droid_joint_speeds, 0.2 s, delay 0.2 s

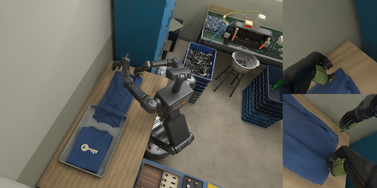R joints 75 23 -82 94 58 -67 37, 515 0 859, -9 -6 -99, 81 57 -11, 0, tips 15 45 121, 17 58 125, 4 53 123, -13 51 122, -28 53 109. L joints 85 7 -94 40 54 -72 76, 708 138 877, 0 0 -100, -82 -57 0, 20, tips 15 -30 125, 21 -64 126, 4 -64 126, -13 -65 121, -28 -67 109. Torso joints 374. Base. Camera -442 823 2490, 39 -37 -84, -58 -81 9

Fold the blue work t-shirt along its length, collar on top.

[0.06, -0.21, -0.05, -0.40, 0.15, 0.01, -0.19, 1.00, 0.000, 0.000, 0.000, 0.000, 0.000, 0.000, 0.000, 0.000, 0.000, 0.000, 0.000, 0.000, 0.000, 0.000, 0.000, 0.00, 0.00, 0.00, 0.01, 0.00, 0.00, 0.01, 0.79, 0.000, 0.000, 0.000, 0.000, 0.000, 0.000, 0.000, 0.000, 0.000, 0.000, 0.000, 0.000, 0.000, 0.000, 0.000, 0.003, 0.000, 0.000, 0.00]
